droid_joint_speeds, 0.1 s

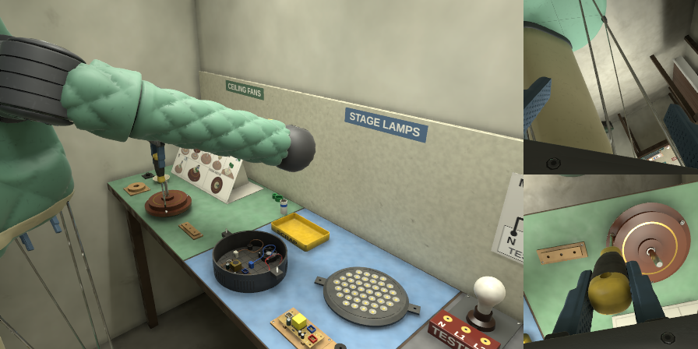R joints 63 35 -79 129 71 -99 110, 518 -20 222, -4 1 -100, 33 94 0, 31. L joints -42 34 6 131 71 -85 42, 244 278 -8, -16 -65 -74, 51 -70 50, 110. Torso joints 869. Base. Camera -295 -895 679, 79 46 -41, 50 -87 -2

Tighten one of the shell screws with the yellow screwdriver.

[0.21, -0.01, -0.19, 0.01, 0.10, 0.04, -2.06, 0.80, 0.00, 0.00, 0.00, 0.00, 0.00, 0.00, 0.00, 0.00, 0.000, 0.000, 0.000, 0.00]
